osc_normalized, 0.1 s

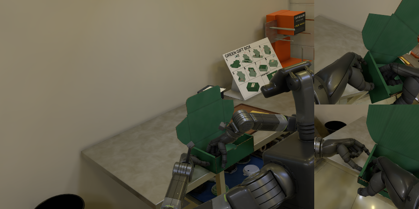R 494 -7 39, -12 40 -91, 99 7 -10, 49, tips 15 3 124, 14 90 125, 6 44 74, -10 40 66, -21 39 59. L 549 26 49, 1 -89 -45, -100 -1 0, 44, tips 11 -6 125, 14 -86 126, 6 -44 72, -10 -40 64, -21 -39 57. Base. Camera -532 926 914, 77 -51 -38, -60 -79 -14

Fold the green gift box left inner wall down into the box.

[0.001, 0.003, -0.015, 0.000, 0.000, 0.000, -0.02, 0.000, 0.000, 0.000, 0.000, 0.000, 0.000, 0.000, 0.000, 0.000, 0.000, 0.000, 0.000, 0.000, 0.000, 0.000, 0.000, 0.000, 0.000, 0.000, 0.000, 0.000, 0.34, 0.000, 0.019, -0.001, 0.003, -0.024, 0.000, 0.000, 0.000, -0.006, 0.000, 0.000, -0.006, 0.000, -0.003, -0.007, 0.000, 0.000, 0.000]
